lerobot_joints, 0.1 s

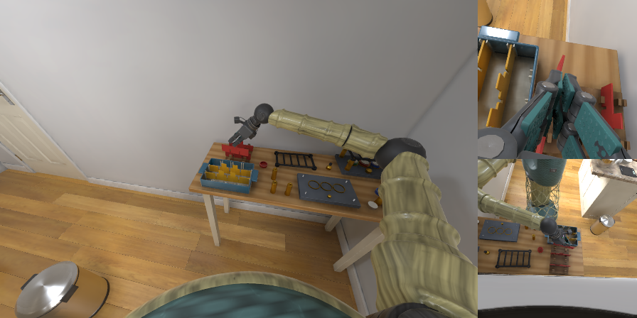R joints 87 47 95 100 96 55 -10, 835 -89 161, 29 56 -78, 88 -48 -1, 3. Torso joints 584. Camera 134 -13 642, 75 -11 -65, -15 -99 0
{"j1.pos": 87.4, "j2.pos": 47.1, "j3.pos": 94.5, "j4.pos": 100.3, "j5.pos": 95.7, "j6.pos": 54.5, "j7.pos": -10.1, "grip.pos": 2, "t1.pos": 584.3}

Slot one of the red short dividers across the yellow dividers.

{"j1.pos": 90.3, "j2.pos": 46.8, "j3.pos": 92.2, "j4.pos": 104.1, "j5.pos": 87.9, "j6.pos": 54.1, "j7.pos": 6.1, "grip.pos": 0, "t1.pos": 584.1}
